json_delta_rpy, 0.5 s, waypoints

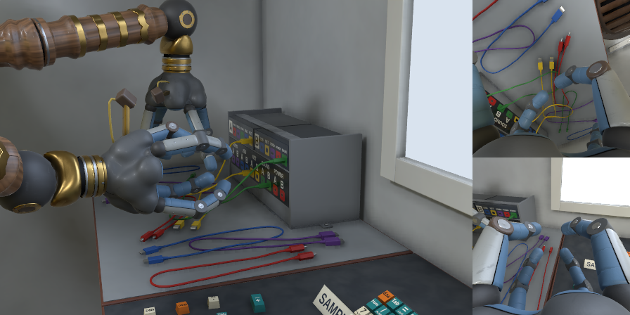R 640 -303 1011, 96 25 -8, 12 -70 -70, 55, tips 0 -37 178, 37 0 179, 0 37 178, -37 0 179. L 626 -36 968, -5 2 -100, -96 -28 4, 22, tips 0 21 163, 146 0 157, 0 -21 163, -146 0 158. Base. Camera 460 -1056 1209, 27 93 -23, 96 -29 -3

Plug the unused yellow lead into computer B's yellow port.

{"right": {"position": {"x": 0.2, "y": 0.3, "z": -0.3}, "thumb": {"thumb_x": 0.0, "thumb_y": 0.3, "thumb_z": 0.3}, "index": {"index_x": 0.1, "index_y": 0.0, "index_z": 0.0}, "middle": {"middle_x": 0.0, "middle_y": 0.1, "middle_z": 0.0}, "ring": {"ring_x": -0.1, "ring_y": 0.0, "ring_z": 0.0}}, "left": {"position": {"x": -45.5, "y": -17.4, "z": 2.0}, "rotation": {"roll": 2.9, "pitch": 1.5, "yaw": 37.7}, "thumb": {"thumb_x": 0.0, "thumb_y": 0.1, "thumb_z": -0.1}, "middle": {"middle_x": 0.1, "middle_y": 0.3, "middle_z": 0.2}, "ring": {"ring_x": 0.0, "ring_y": 0.0, "ring_z": -0.1}}, "base": {"forward": 0.1, "left": 0.1, "turn_left": 0.0}}
